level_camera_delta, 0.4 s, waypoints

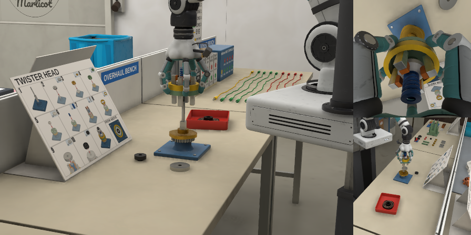R 22 290 1544, 1 100 0, -98 0 19, 85, tips 0 -51 146, 47 -15 146, 29 40 146, -30 41 146, -50 -15 146. Camera 490, 0 24 97, 100 -1 0

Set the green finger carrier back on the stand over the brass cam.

R500559500500499501485t500534488i457512480m474464480r527463480l546510480
